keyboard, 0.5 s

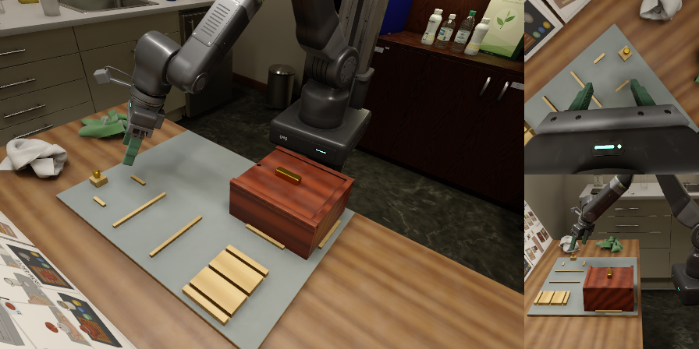R -268 412 592, -40 91 -13, -32 -1 95, 70. Base. Camera 539, 5 61 79, 100 -8 0

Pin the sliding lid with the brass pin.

> a87 f31 w12 k1 e9 j1
